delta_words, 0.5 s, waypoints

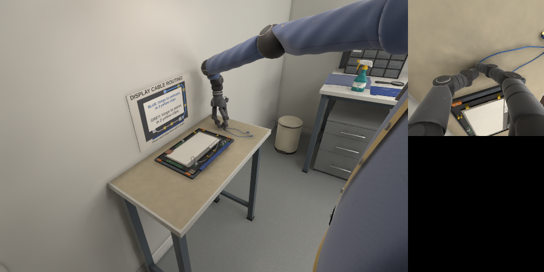R 64 625 1135, 4 97 -25, 62 -22 -76, 16, tips 0 -5 175, 15 8 176, -15 61 178. Base. Camera 1468, -3 52 85, 100 5 0

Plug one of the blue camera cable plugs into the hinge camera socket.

R near 1 open 39t500463505i500507502m500501500 B500500500
